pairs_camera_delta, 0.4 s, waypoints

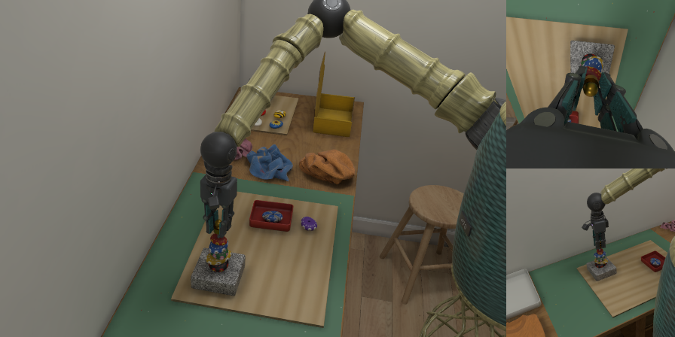R -90 148 1431, -3 83 55, -92 -24 32, 24. Camera 1112, 3 -83 -55

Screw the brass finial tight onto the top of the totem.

position x=-1 y=+8 z=+4 grip=-9
